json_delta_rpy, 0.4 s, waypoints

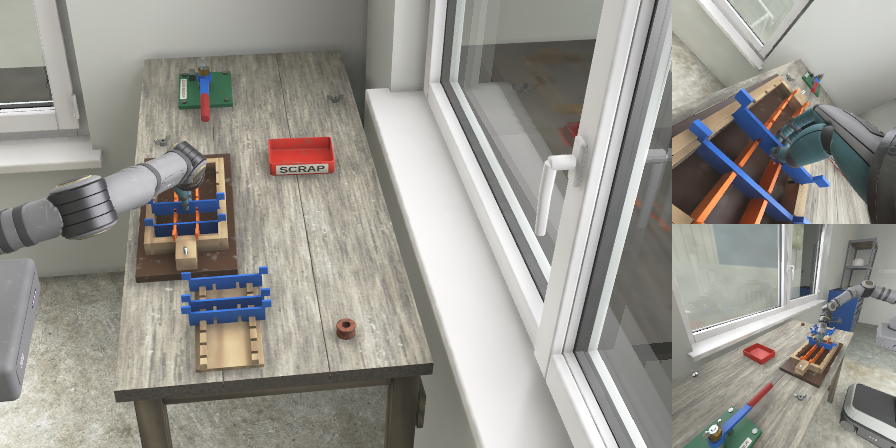R 448 387 65, 1 9 -100, -3 100 9, 0, tips 13 32 104, 20 45 105, 5 45 106. Base. Camera 536 -1157 1151, 12 79 -60, 99 -14 1

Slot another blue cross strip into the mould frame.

{"arm": {"position": {"x": -0.5, "y": 0.2, "z": -16.4}, "rotation": {"roll": -0.4, "pitch": -0.4, "yaw": 0.0}, "grip": 0.01, "thumb": {"thumb_x": 1.3, "thumb_y": 13.7, "thumb_z": -5.4}, "index": {"index_x": -1.1, "index_y": -6.2, "index_z": -2.4}, "middle": {"middle_x": -0.4, "middle_y": -7.5, "middle_z": -3.9}}, "base": {"forward": 0.1, "left": 0.0, "turn_left": 0.0}}
